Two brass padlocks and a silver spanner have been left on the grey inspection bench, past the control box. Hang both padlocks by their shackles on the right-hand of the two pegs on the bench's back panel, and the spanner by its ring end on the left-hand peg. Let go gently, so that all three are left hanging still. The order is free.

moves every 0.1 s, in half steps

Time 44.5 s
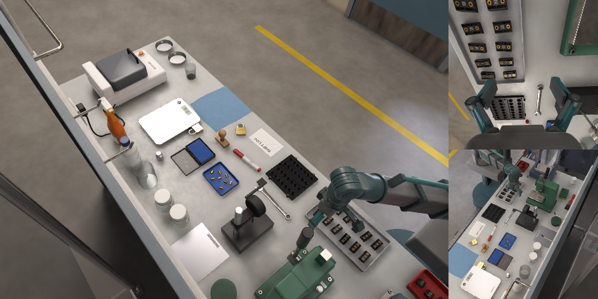C556 R581738349500600500422500438096e604692351

hold
R500496500
R500488500e500488500
R500474500e500474500
R500458500e500458500
R500444500e500444500
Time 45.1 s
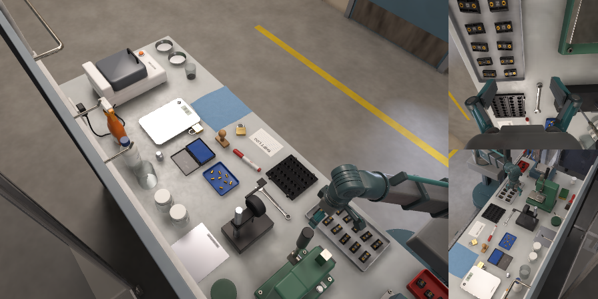C556 R581734349500600500422500438096e604688351

R500434500e500434500
R500434500e498436499
R500436500e500436500
R500442500e500442500
R500444500e500444500
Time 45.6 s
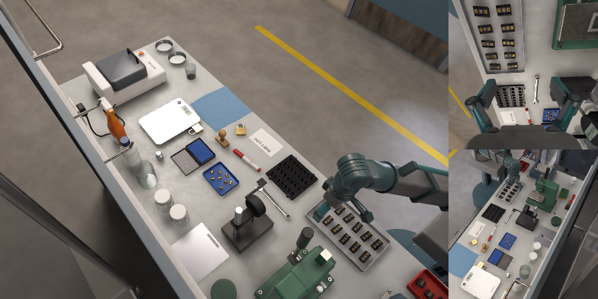C556 R581721349500600500422500438096e603675351

R500444500e500444500
R500442500e500442500
R500444500e500444500
R500446500e500446500
R500448500e500448500
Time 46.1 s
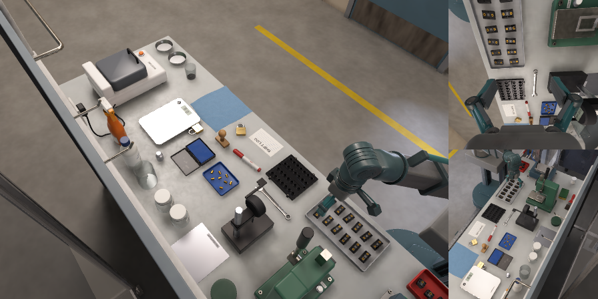C556 R581709349500600500422500438096e603663351

R500446500e500446500
R500446500e500446500
R500448500e500448500
R500458500e501456498
R500474500e501472498
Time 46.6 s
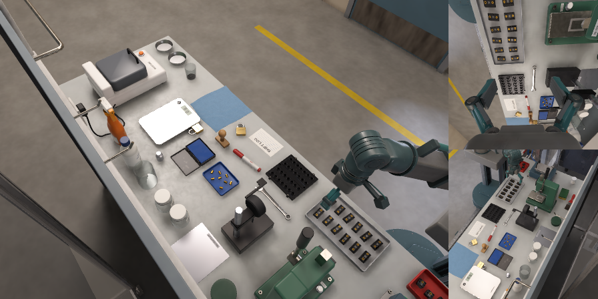C556 R581699349500600500422500438096e604652351

hold
hold
hold
hold
B503500500
B511500500
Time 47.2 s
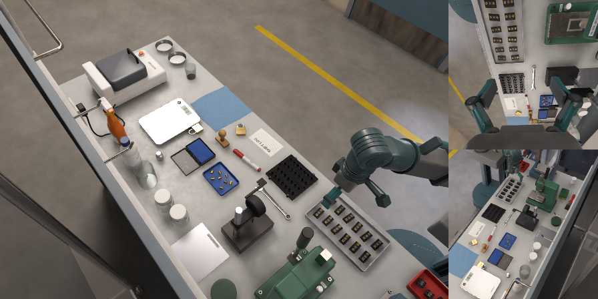C556 R581697349500600500422500438096e603651351

B523500500
B535500500
B546501500
B555501500
B561500500
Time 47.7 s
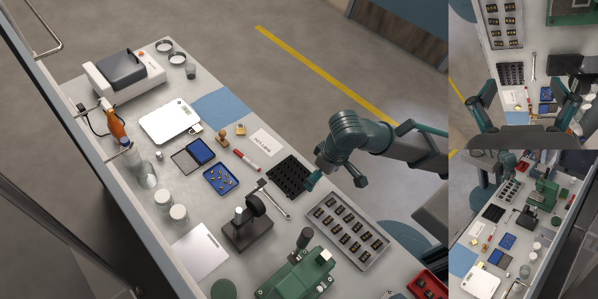C556 R569697364500600500422500438096e591651366

B565500500
B567501500
R498500499 B567501501
B564500501
B559500500
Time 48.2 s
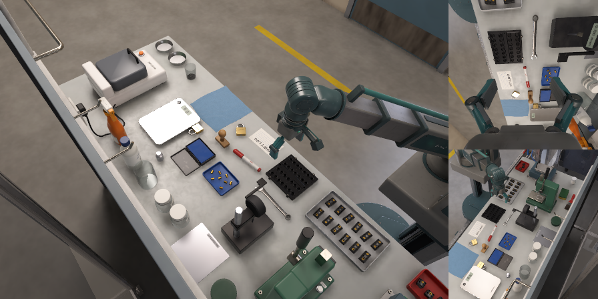C556 R547697391500600500422500438096e570651393

B552500500
B543500500
B532500500
B520500500
B509500500
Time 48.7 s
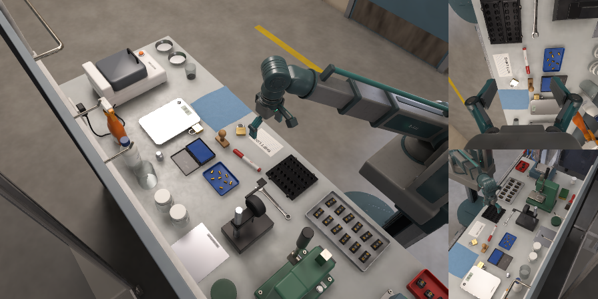C556 R534697408500600500422500438096e557651410

hold
hold
hold
hold
hold
hold
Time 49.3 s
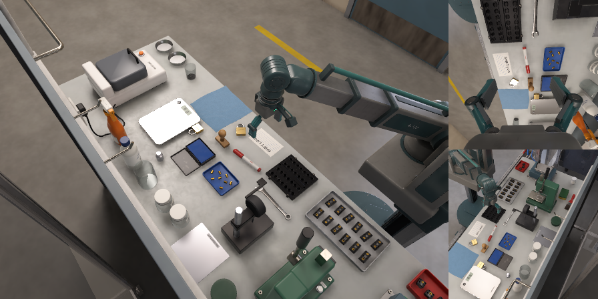C556 R534697408500600500422500438096e556651410

R495510514500486500497
R492522529500470500492
R486532547500452500500
R483534557500438500486
R480532562500428500500
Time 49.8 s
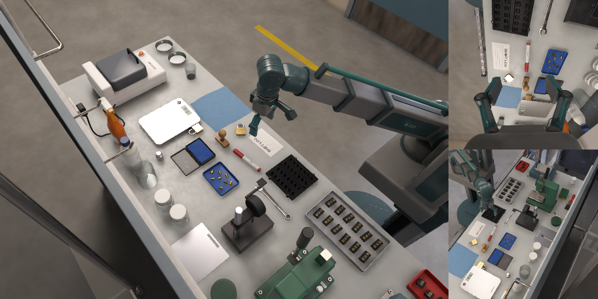C556 R531702415500600500442500419082e555654415

R480532565500420500495
R480530565500416500500
R481530563500414500494
R482530559502414501500
R481532556502414501495
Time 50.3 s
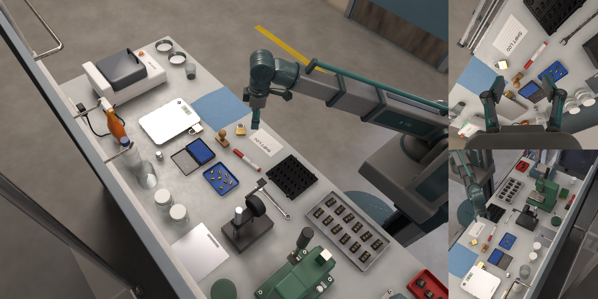C556 R527709428500600500497500400069e551660426

R484532553502414501500
R484532553500414500496
R483536550500414500500
R485538548500414500500
R486542547500414500500
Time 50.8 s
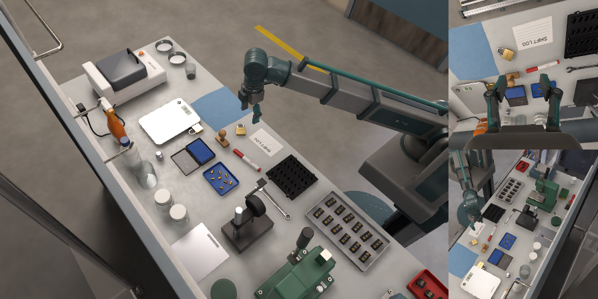C556 R524716439500600500556500417062e548666436

R487546545502414501500
R487552542502414501500
R488556541502416501500
R488562536500416500500
R489568532500418500500
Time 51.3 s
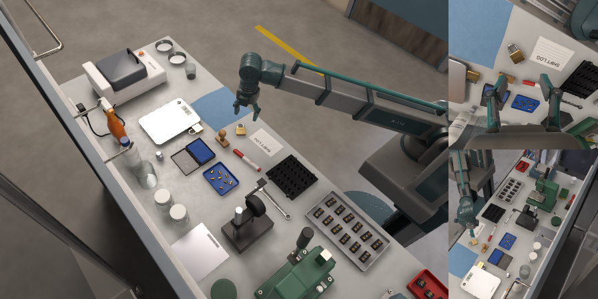C556 R522727447500600500593500464062e546675443

R491570526500424500500
R494570518500436500500
R497560510500456500500
R499548504
R500532503
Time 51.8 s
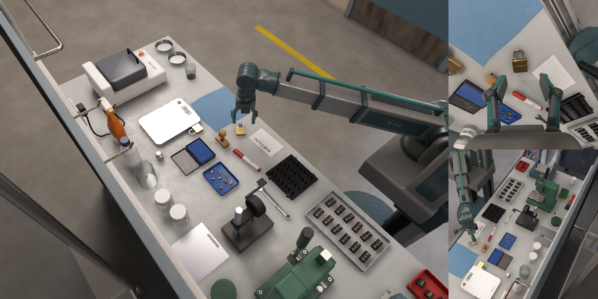C556 R521740450500600500600500499062e545687446

hold
R500508500502498501500
R500502500
hold
R500500500500500500500
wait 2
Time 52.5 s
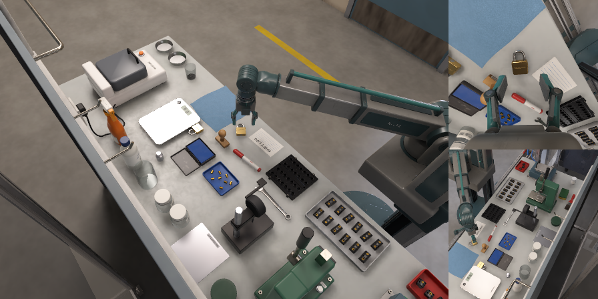C556 R521742450500600500600500500062e545689446

R496516502500498500500
R490532503
R489548505500494500500
R490556503500494500500
R494552501
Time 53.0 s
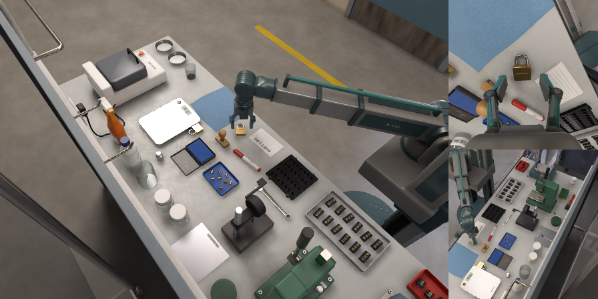C556 R519749451500600500600500503062e544694447

R497544500
R499534502
R499526502
R500518500
hold
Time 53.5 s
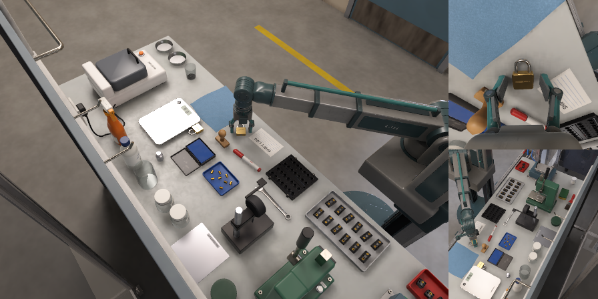C556 R519756451500600500600500503062e543700447

hold
R500500500500500500460
R500500500500500500460
R500500500500500500460
hold
R500498500500500500460
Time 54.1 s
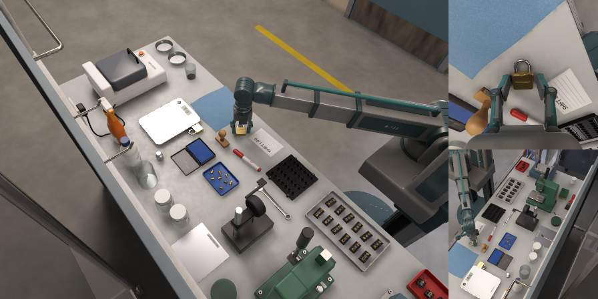C556 R519756451500600500600500503043e543701447

R500498500500500500460
R500500500500500500490
R500500500500500500490
R500500500500500500490
hold
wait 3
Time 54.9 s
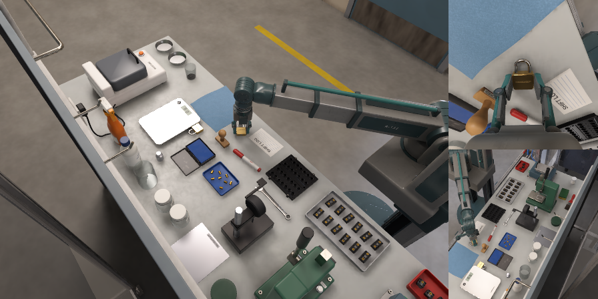C556 R519756451500600500600500503039e543701447

R500478500
R498456499
R495424496
R493402492
R487380488
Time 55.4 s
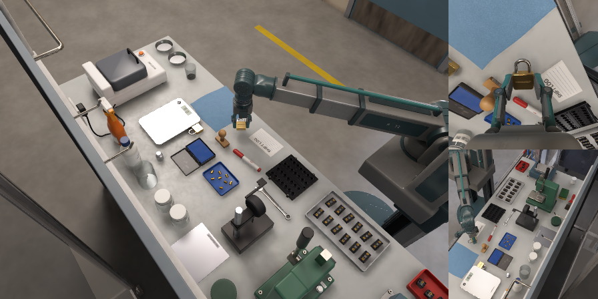C556 R518743450500600500600500503039e543692446

R481368481500502500500
R472362474496514502500
R465362470494532505500
R462366464490558507500
R458372462486580509500
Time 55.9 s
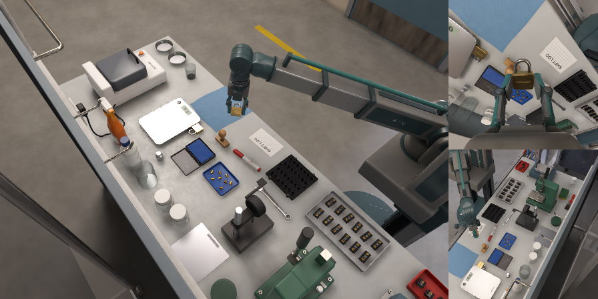C556 R512715444496600497598503482039e538668443

R457382461482594511500
R455392460477600511500
R455402460474600508500
R453408459471600506500
R453414459469600505500
